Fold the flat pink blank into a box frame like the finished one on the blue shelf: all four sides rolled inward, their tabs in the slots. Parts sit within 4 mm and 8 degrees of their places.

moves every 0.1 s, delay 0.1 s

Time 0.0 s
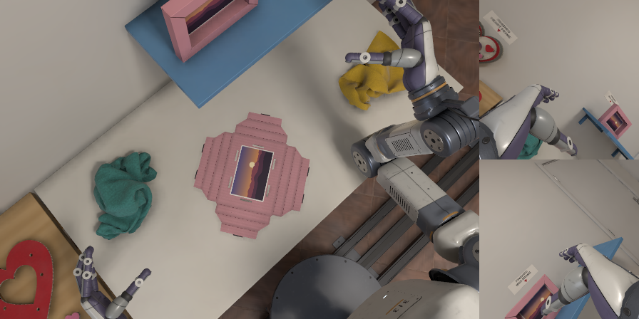C576 R547634338407494537537473589096t515488623i521606624m504606625r487607622l472604602e580727309 L436694243536490593591525467096t515512623i521394624m504394625r487393622l472396602e494761159

hold
R500498500 L500498500
R500494500e500493500 L500493500e500493500
R500487500e500487500 L500487500e500486500
R500480500e500480500 L500480500e500480500
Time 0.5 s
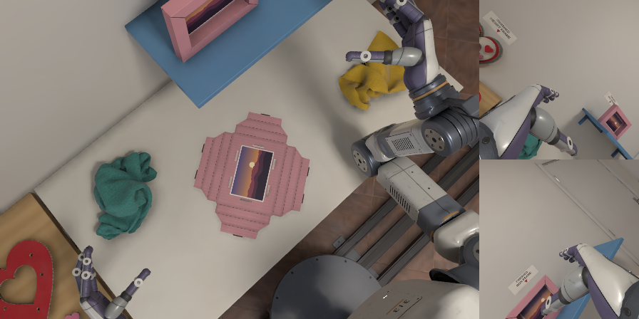C576 R547633338407495537537473589096t515488623i521606624m504606625r487607622l472604602e580726309 L436692243536490593591525467096t515512623i521394624m504394625r487393622l472396602e493760159

R501475500e499475502 L500475500e498477500
R500472500e498472502 L500472500e497475500
R500473500e499473502 L500474500e498476500
R500476500e499476501 L500476500e500477500
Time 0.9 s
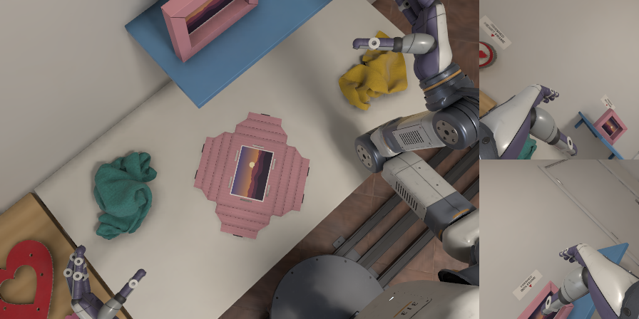C576 R547623338407495537537473589096t515488623i521606624m504606625r487607622l472604602e579717310 L436682243536490593591525467096t515512623i521394624m504394625r487393622l472396602e493751159

R500478500e500477500 L500477500e500477500
R500478500e500478500 L500477500e500477500
R500477500e500478500 L500478500e500478500
R500479500e500479499 L500480500e501479500
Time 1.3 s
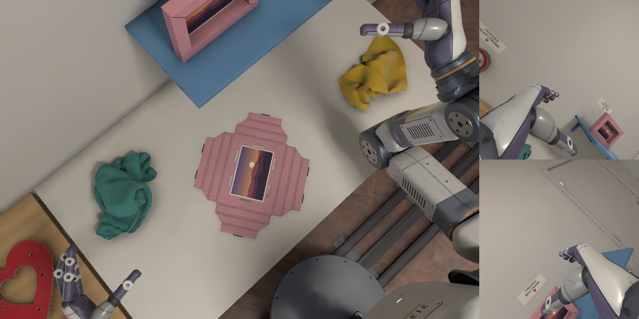C576 R547614338407495537537473589096t515488623i521606624m504606625r487607622l472604602e579707310 L436673243536490593591525467096t515512623i521394624m504394625r487393622l472396602e492742160

R500478500e500478500 L500479500e501478500
R500479500e501479499 L500479500e501478500
R500477500e500477500 L500477500e500477500
R500478500e500478500 L500478500e501477500
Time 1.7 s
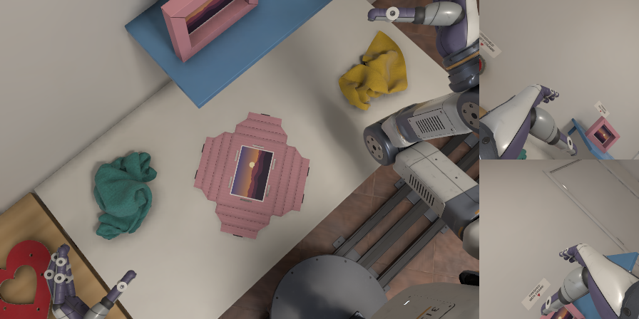C576 R547605338407495537537473589096t515488623i521606624m504606625r487607622l472604602e579698310 L436664243536490593591525467096t515512623i521394624m504394625r487393622l472396602e492734160

R500478500e500478499 L500478500e501477500
R500482500e502482498 L500481500e503478500
R500487500e503488497 L500487500e504483500
L500494500
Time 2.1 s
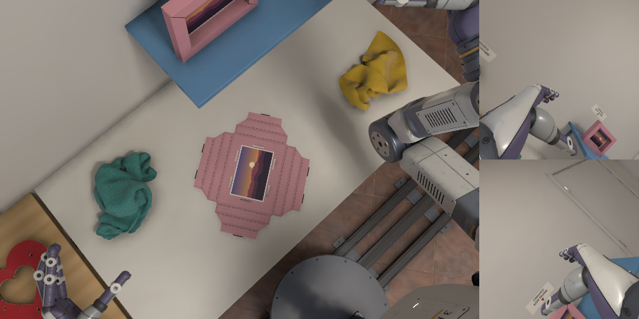C576 R547597338407495537537473589096t515488623i521606624m504606625r487607622l472604602e579690310 L436656243536490593591525467096t515512623i521394624m504394625r487393622l472396602e493725160

hold
hold
hold
hold
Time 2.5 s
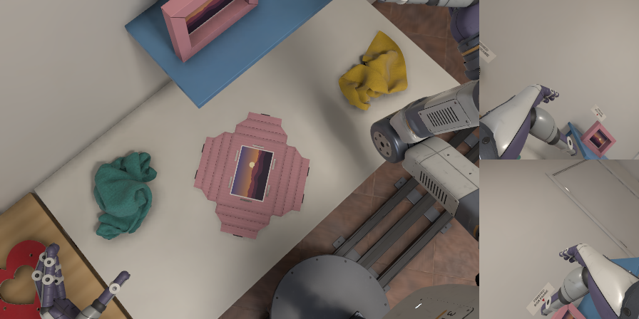C576 R547596338407495537537473589096t515488623i521606624m504606625r487607622l472604602e580689309 L436655243536490593591525467096t515512623i521394624m504394625r487393622l472396602e494722159

hold
B500504500
B500516500
B500531500
R495498495 B500545501
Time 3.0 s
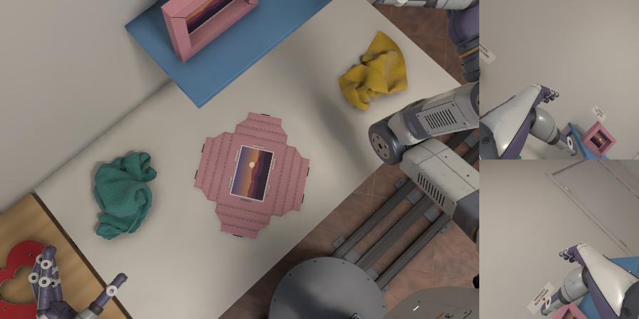C576 R545596337407494537537473589096t515488623i521606624m504606625r487607622l472604602e578689307 L434655242536490593591525467096t515512623i521394624m504394625r487393622l472396602e492722158

B500553501
B500554501
B500547501
B500536501
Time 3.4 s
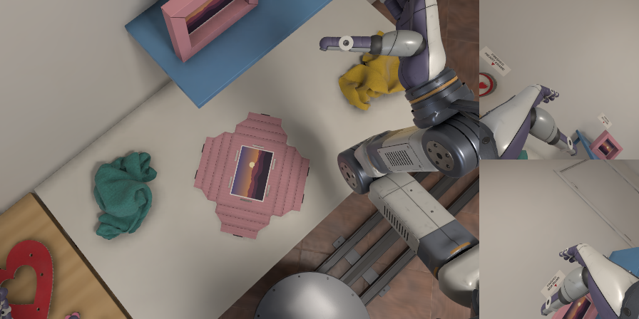C576 R526596319407495537537472589096t515488623i521606624m504606625r487607622l472604602e562689293 L415655224536489593591525468096t515512623i521394624m504394625r487393622l472396602e476722143

B500521500
hold
hold
hold
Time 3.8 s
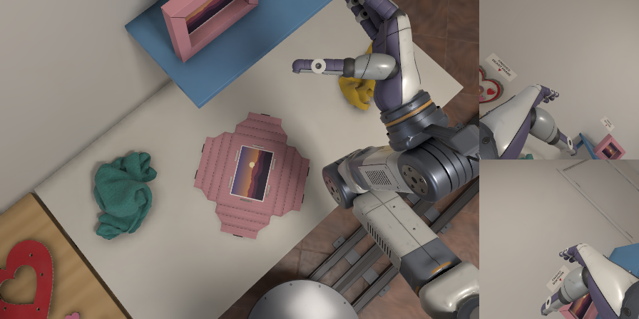C576 R520596314407495537537473589096t515488623i521606624m504606625r487607622l472604602e553689286 L409655219536489593591525467096t515512623i521394624m504394625r487393622l472396602e468722136

hold
hold
hold
hold
